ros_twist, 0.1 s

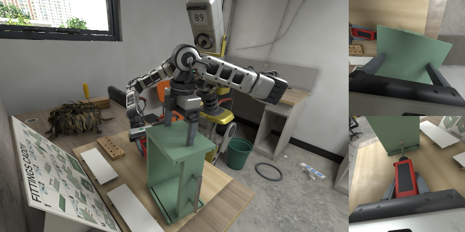R 475 30 46, 22 80 -56, 96 -27 0, 42. L 529 244 273, 2 0 -100, 25 97 0, 109. Base. Camera 869 530 533, -67 -60 -43, -69 72 6

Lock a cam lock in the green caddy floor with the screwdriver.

right_twist: {linear: {x: 0.010, y: 0.014, z: 0.006}, angular: {x: 0.00, y: 0.00, z: 0.00}}
right_gripper: {position: 0.032}
left_twist: {linear: {x: 0.000, y: 0.000, z: 0.000}, angular: {x: 0.00, y: 0.00, z: 0.00}}
left_gripper: {position: 0.110}
cmd_vel: {linear: {x: 0.000, y: 0.000}, angular: {z: 0.00}}
